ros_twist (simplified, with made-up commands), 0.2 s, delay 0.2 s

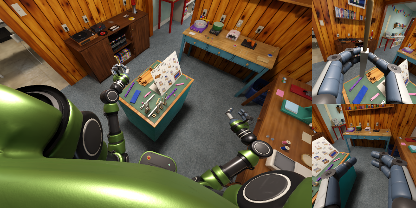R 515 -363 424, 96 -8 -27, -8 -100 2, 34, tips 0 -26 145, 12 25 146, -12 25 146. L 543 396 542, 84 53 -7, 54 -84 3, 11, tips 0 15 145, 12 -14 146, -12 -14 147. Base. Camera 94 19 1025, 47 15 -87, 30 -96 0

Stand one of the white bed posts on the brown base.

right_twist: {linear: {x: -0.002, y: 0.001, z: 0.001}, angular: {x: 0.00, y: 0.00, z: 0.00}}
right_gripper: {position: 0.034}
right_thumb: {thumb_x: 0.000, thumb_y: 0.000, thumb_z: 0.000}
right_index: {index_x: 0.000, index_y: 0.000, index_z: 0.000}
right_middle: {middle_x: 0.000, middle_y: 0.000, middle_z: 0.000}
left_twist: {linear: {x: -0.002, y: 0.002, z: 0.001}, angular: {x: 0.00, y: 0.00, z: 0.00}}
left_gripper: {position: 0.000}
left_thumb: {thumb_x: 0.000, thumb_y: 0.000, thumb_z: 0.000}
left_index: {index_x: 0.000, index_y: 0.000, index_z: 0.000}
left_middle: {middle_x: 0.000, middle_y: 0.000, middle_z: 0.000}
cmd_vel: {linear: {x: -0.032, y: 0.221}, angular: {z: -0.26}}
